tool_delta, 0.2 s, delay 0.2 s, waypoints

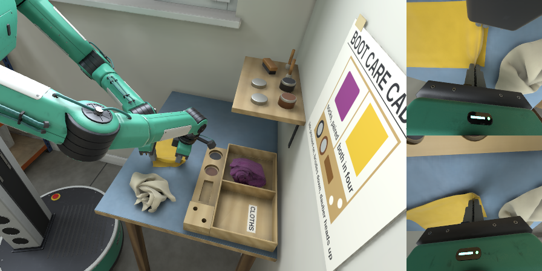R -48 696 638, -24 97 6, -9 4 -100, 2. L -147 699 644, 10 99 5, -8 6 -100, 3. Base. Camera 731, 5 66 75, 100 -7 0

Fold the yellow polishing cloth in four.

R508509507500501497498 L504512509501500498502 B500500500
